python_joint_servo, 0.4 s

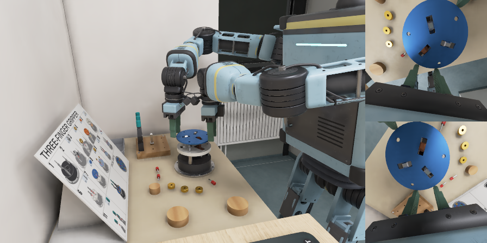R joints 111 44 -121 101 -85 68 88, 457 -257 140, 2 -1 -100, 57 82 0, 37. L joints 86 -17 -90 71 -98 90 -127, 341 -176 138, -3 1 -100, -57 -82 1, 37. Torso joints 521. Base. Camera 663 554 473, -26 -91 -33, -96 29 -4
right.servo_j([1.934, 0.761, -2.109, 1.755, -1.477, 1.183, 1.540])
right.gripper.move(0.037)
left.servo_j([1.503, -0.291, -1.575, 1.237, -1.718, 1.573, -2.218])
left.gripper.move(0.037)
torso.move(0.521)
base.move(0.000, 0.000, 0.000)

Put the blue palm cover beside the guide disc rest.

right.servo_j([1.956, 0.700, -2.062, 1.783, -1.425, 1.223, 1.592])
right.gripper.move(0.036)
left.servo_j([1.544, -0.182, -1.543, 1.411, -1.703, 1.601, -2.135])
left.gripper.move(0.036)
